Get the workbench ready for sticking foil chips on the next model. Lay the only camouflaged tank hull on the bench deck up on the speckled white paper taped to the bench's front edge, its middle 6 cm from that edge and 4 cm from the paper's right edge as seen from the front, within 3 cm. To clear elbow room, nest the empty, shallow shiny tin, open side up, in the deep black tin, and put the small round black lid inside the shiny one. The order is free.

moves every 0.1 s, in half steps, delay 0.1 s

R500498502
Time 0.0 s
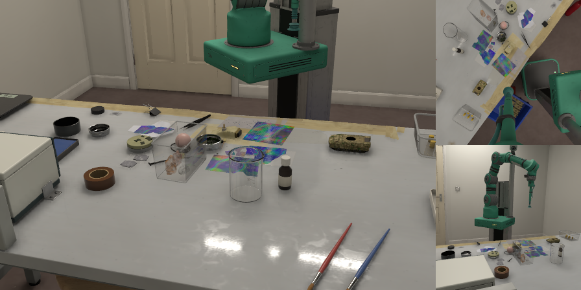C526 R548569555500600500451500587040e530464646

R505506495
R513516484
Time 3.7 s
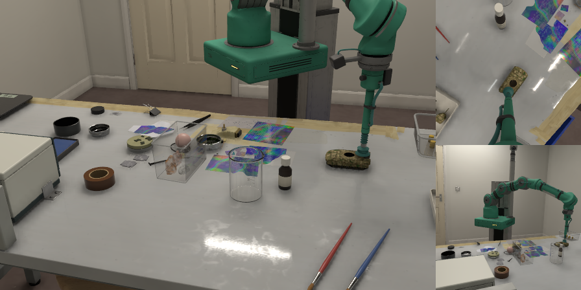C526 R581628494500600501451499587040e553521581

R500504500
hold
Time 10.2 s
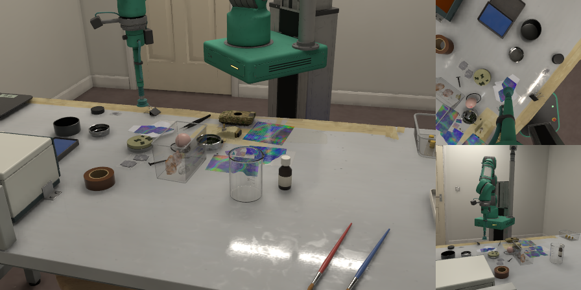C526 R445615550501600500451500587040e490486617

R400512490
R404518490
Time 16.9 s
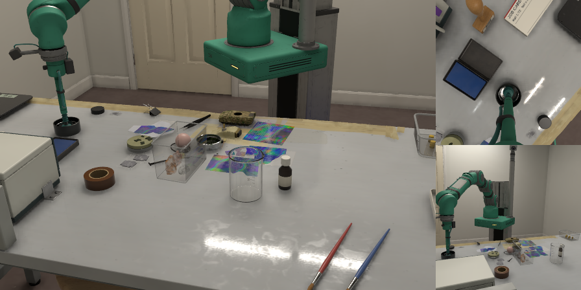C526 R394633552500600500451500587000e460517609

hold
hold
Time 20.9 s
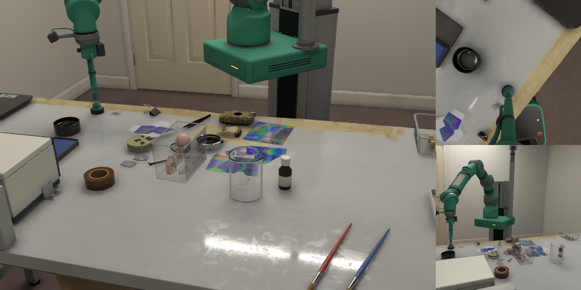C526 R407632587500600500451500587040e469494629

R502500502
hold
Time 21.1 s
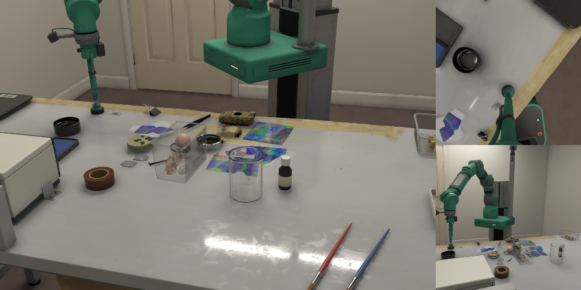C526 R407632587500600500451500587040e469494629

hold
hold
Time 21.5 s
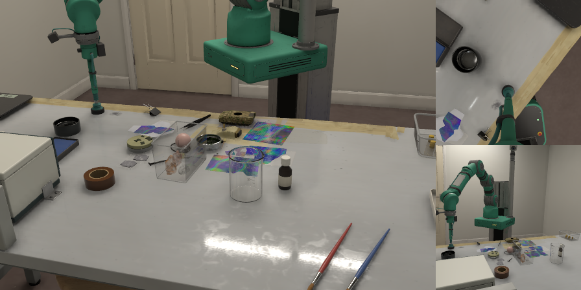C526 R408632587500600500451500587000e469494629

hold
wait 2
R496500499
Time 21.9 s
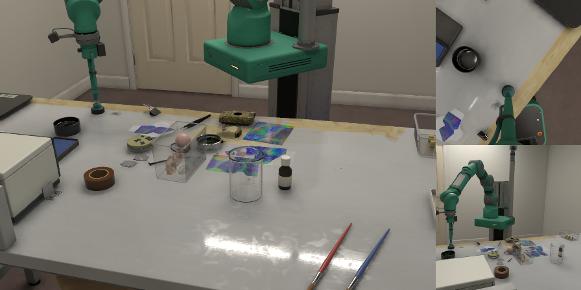C526 R407632587500600500451500587000e469494629

hold
hold
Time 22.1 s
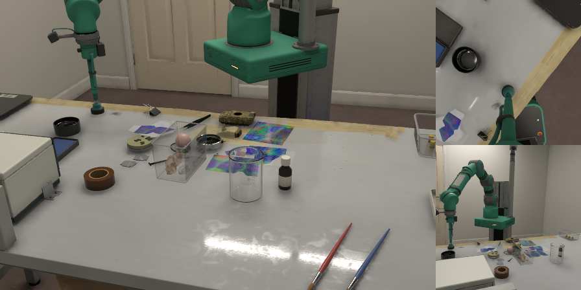C526 R407632587500600500451500587000e469494629

hold
R500484500
R498466498
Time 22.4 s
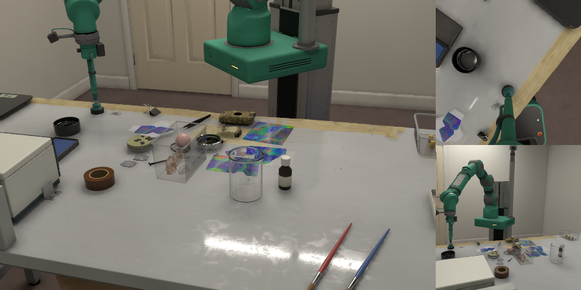C526 R407632587500600500451500587000e468495629

R495442487
R489432473
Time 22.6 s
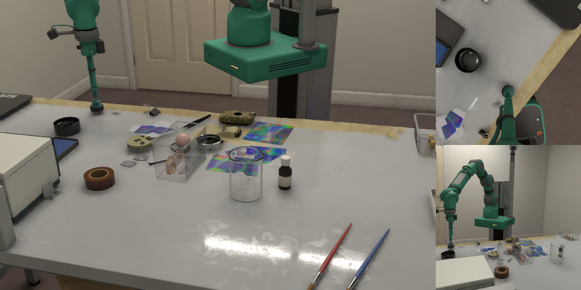C526 R407627586500600500451500587000e471491630

R478448447
R469474420
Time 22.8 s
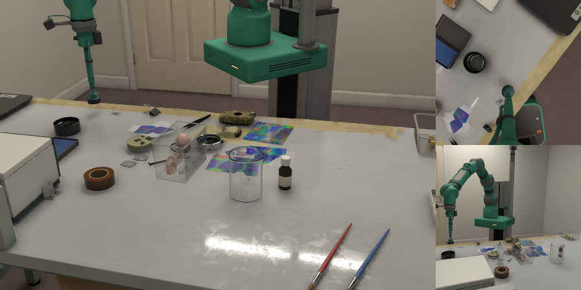C526 R406621584499600500451500587000e471490630

R464492409
R464498407
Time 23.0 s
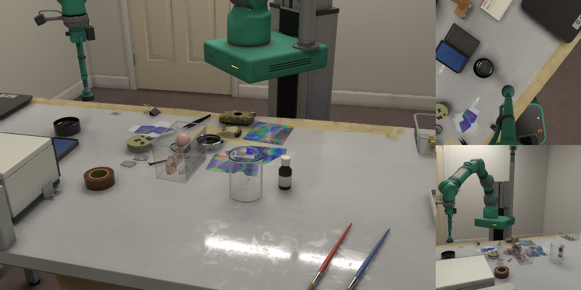C526 R403618576500600501451500587000e469494625

R465504411
R469510420
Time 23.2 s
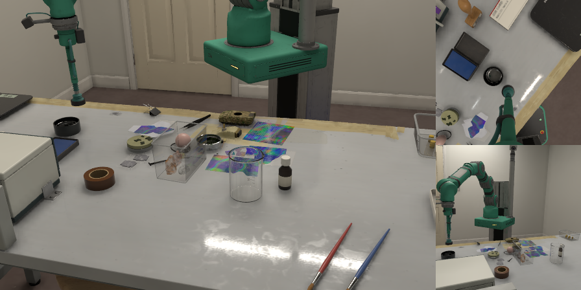C526 R398618563501600501451499587000e464503616

R477516444
R486520469
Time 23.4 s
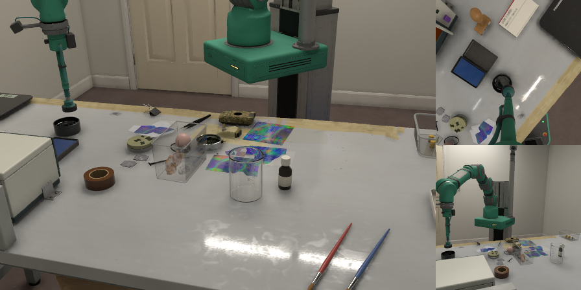C526 R396619556501600501451499587000e463507614

R494512489
R498504498
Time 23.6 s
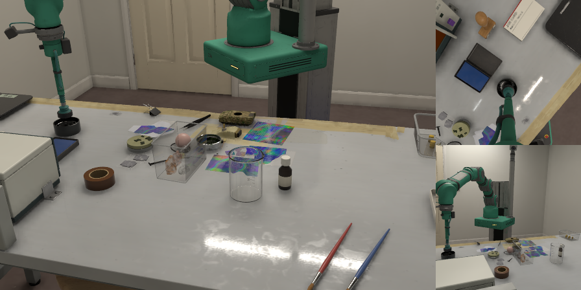C526 R394621553500600501451499587000e462511611

R500500500
hold
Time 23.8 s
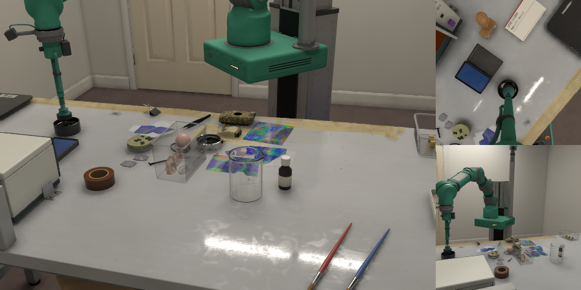C526 R394621552500600500451500587000e462511611

hold
hold
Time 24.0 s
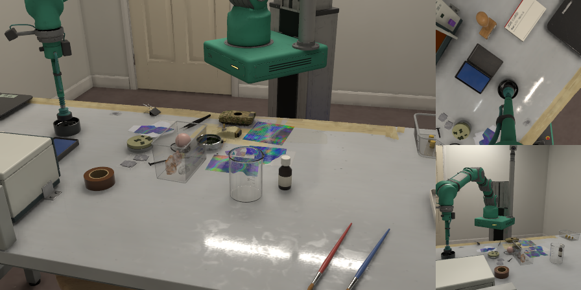C526 R394622552500600500451500587000e462511611

R498512500
R498524500
R500534502
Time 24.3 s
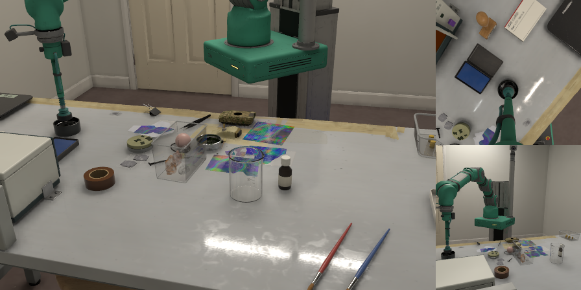C526 R394622552500600500451500587000e461512611

R500534500
R500530500
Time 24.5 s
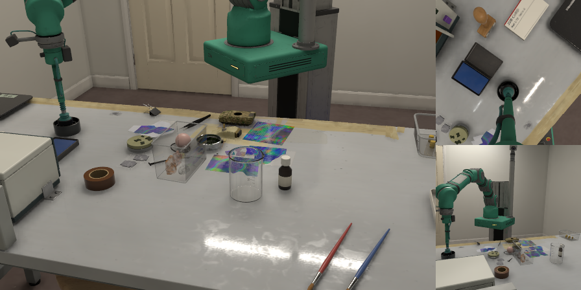C526 R394626552500600500451500587000e461513611

R498518500
R500508502
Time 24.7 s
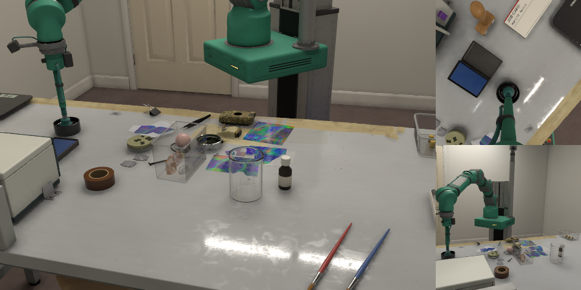C526 R394630552500600500451500587000e460515610

hold
hold
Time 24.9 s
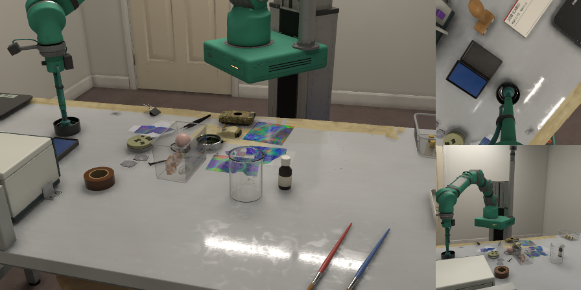C526 R394630552500600500451500587000e460515610

hold
R500502500500500500530
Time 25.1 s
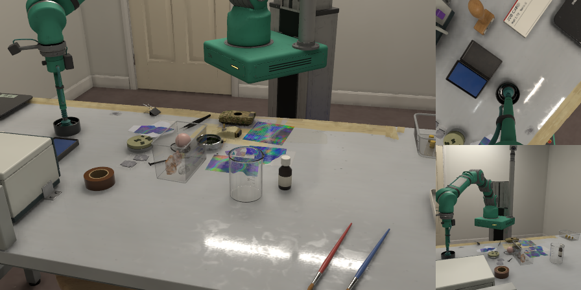C526 R394630552500600500451500587000e460515610

hold
hold
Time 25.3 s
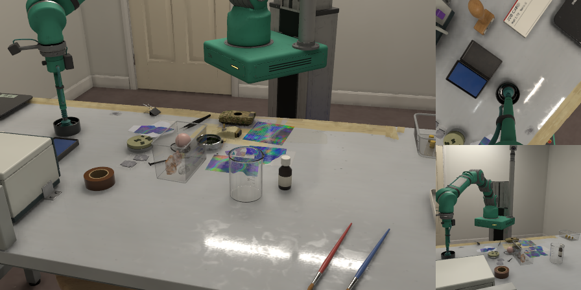C526 R394631552500600500451500587000e460515610

hold
R500498500
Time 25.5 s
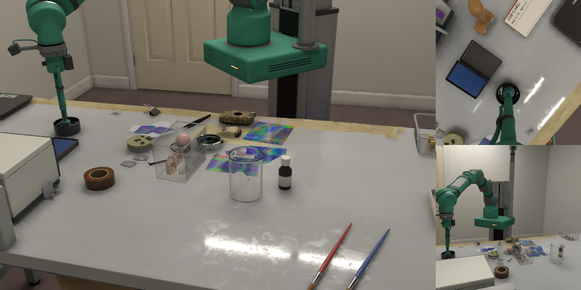C526 R394631552500600500451500587040e460515610

hold
R500490502
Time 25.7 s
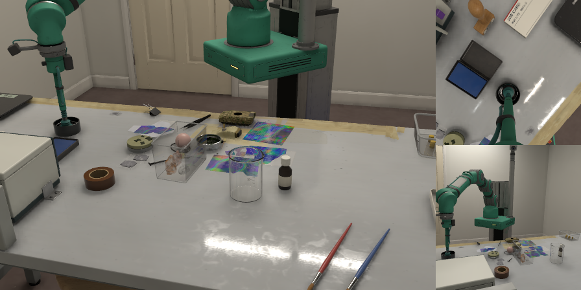C526 R394631552500600500451500587040e460515610

R500474502
R500448502
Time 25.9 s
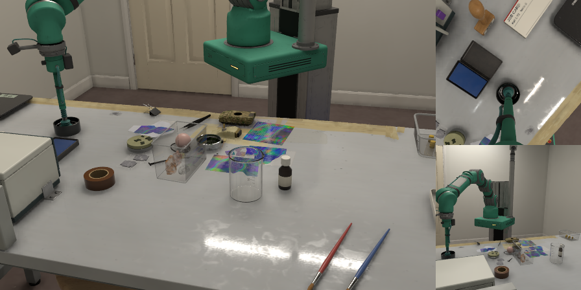C526 R394630552500600500451500587040e460515610

R502420500
R502404500
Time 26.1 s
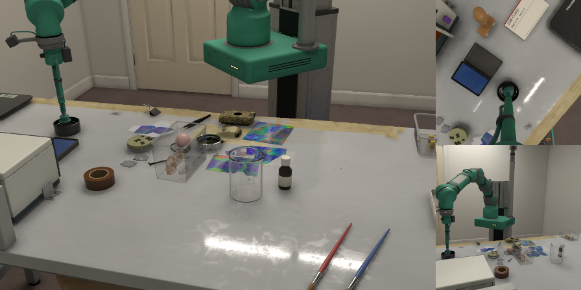C526 R394621552500600500451500587040e462510612

R502402502
R502416502
